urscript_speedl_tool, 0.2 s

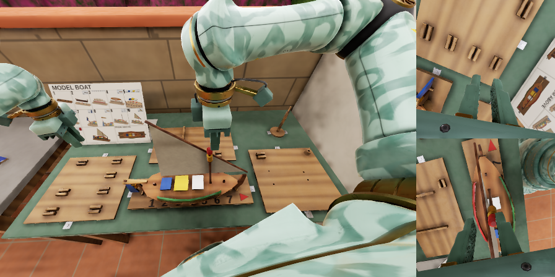R 15 263 227, 2 100 1, 6 1 -100, 28. L -451 369 310, 0 100 0, -25 0 97, 16. Base. Head -24 49. Camera 568, 0 75 66, 100 0 0

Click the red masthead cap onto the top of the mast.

speedl(in_tool([0.148, -0.110, -0.015, 0.00, 0.00, 0.00]), a=5) # right
rq_move(190) # right
speedl(in_tool([0.000, 0.000, 0.000, 0.00, 0.00, 0.00]), a=5) # left
rq_move(218) # left
set_base([0.000, 0.000, 0.00])
set_head([0.00, 0.00])
